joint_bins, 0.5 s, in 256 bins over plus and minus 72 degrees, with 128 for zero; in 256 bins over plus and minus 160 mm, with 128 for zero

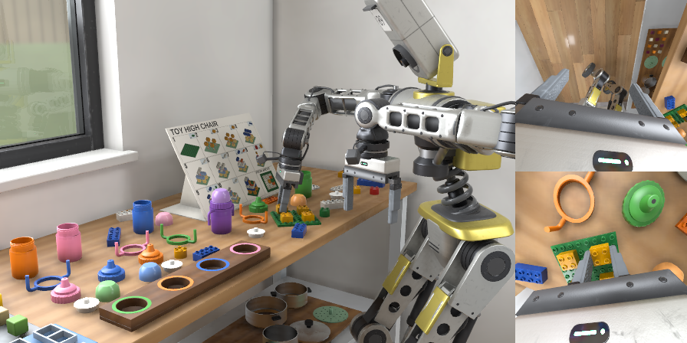R joints 89 59 -108 122 -110 71 67, 392 -229 32, 17 -1 -99, -1 -100 0, 31. L joints 124 77 -115 132 -79 92 -97, 311 290 172, 0 0 -100, 50 -87 0, 110. Torso joints 376. Base. Camera 744 1436 545, -16 -96 -23, -99 17 0

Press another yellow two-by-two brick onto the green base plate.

127 128 128 128 127 127 128 48 128 128 128 128 128 128 128 255 128 128 128 128
